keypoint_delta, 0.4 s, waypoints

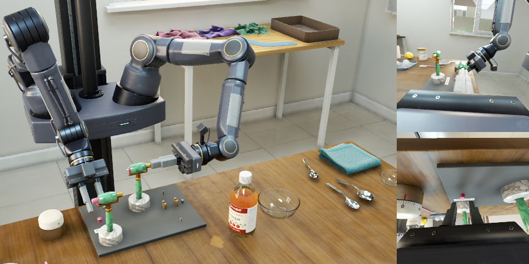R -265 744 1029, 37 70 -62, 86 0 51, 26. L -111 656 1111, -91 0 -42, -42 0 91, 0. Base. Camera 794, 1 45 89, 100 -2 0

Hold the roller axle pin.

R508523486503500503496500498 L500500500498500504502500496 B500500500
